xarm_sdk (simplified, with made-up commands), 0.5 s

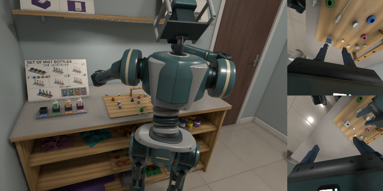R 417 3 256, 0 0 -100, 0 100 0, 110. L 381 144 136, 21 -25 -94, 74 67 -1, 47. Base. Camera -767 36 663, 89 11 -44, 17 -98 8
right.set_servo_cartesian([416.7, 2.9, 256.1, -180.0, 0.0, 180.0])
right.set_gripper_position(850)
left.set_servo_cartesian([381.2, 144.2, 135.9, -179.3, 19.2, 132.2])
left.set_gripper_position(360)
base.move(0.0, 0.0, 0.0)

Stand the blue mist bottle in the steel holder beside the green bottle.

right.set_servo_cartesian([416.5, 3.0, 256.1, -180.0, 0.0, 180.0])
left.set_servo_cartesian([380.8, 101.1, 111.4, -179.8, 20.4, 129.0])
base.move(-0.2, 0.0, 0.0)
